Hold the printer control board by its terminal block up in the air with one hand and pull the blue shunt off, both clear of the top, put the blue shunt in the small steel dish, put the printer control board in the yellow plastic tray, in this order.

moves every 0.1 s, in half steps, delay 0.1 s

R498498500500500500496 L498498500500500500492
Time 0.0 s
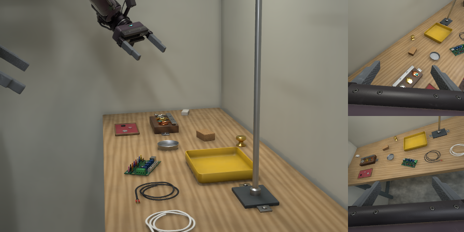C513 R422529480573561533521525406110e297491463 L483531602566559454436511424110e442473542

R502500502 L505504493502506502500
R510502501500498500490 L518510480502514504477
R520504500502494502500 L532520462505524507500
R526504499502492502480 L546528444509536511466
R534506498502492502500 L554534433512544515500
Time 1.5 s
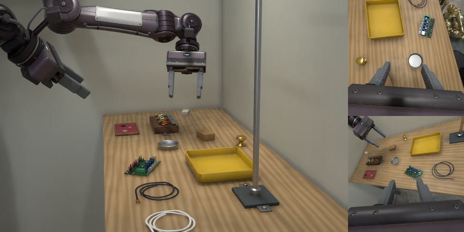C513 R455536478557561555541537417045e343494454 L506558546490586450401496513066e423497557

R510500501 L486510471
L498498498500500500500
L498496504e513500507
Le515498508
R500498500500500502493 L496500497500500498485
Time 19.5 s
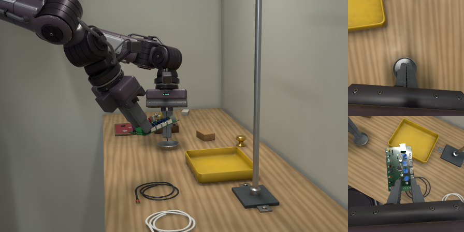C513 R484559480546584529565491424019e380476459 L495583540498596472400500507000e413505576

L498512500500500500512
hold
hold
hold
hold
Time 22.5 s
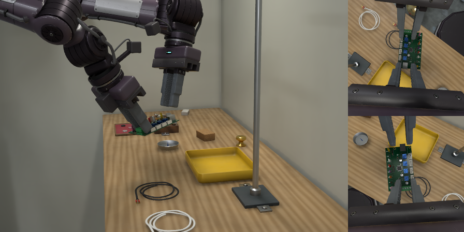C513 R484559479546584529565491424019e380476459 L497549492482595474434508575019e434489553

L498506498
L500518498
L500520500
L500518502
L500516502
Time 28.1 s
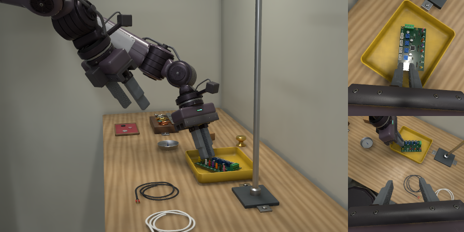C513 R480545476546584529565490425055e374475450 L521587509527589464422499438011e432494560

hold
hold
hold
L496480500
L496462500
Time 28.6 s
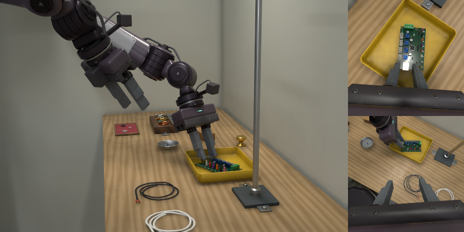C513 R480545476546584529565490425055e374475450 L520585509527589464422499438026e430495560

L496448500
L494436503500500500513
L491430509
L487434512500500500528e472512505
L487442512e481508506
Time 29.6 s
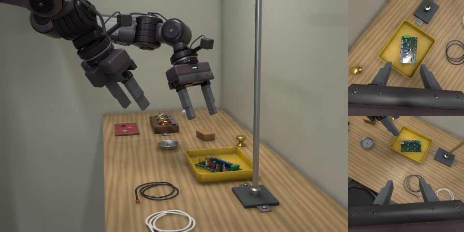C513 R480545476546584529565490425055e374475450 L518560512528589464422499437061e416500561

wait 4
L498498502
L500500502
hold
hold
hold
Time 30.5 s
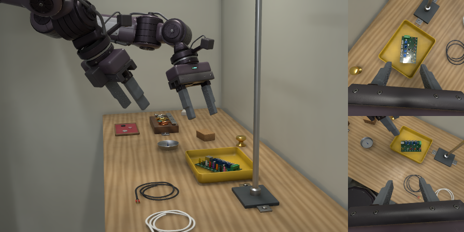C513 R480545476546584529565490425055e374475450 L518560512528589464422499437061e416500561

hold
hold
hold
hold
hold
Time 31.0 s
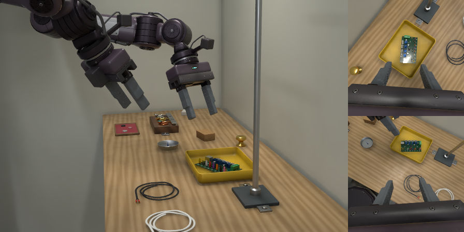C513 R480545476546584529565490425055e374475450 L518560512528589464422499437061e416500561

hold
hold
hold
hold
hold
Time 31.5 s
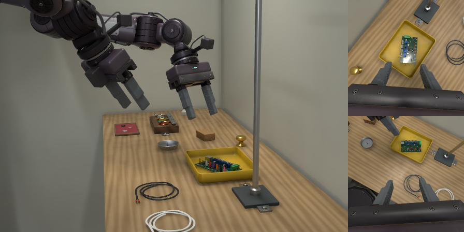C513 R480545476546584529565490425055e374475450 L518560512528589464422499437061e416500561

done
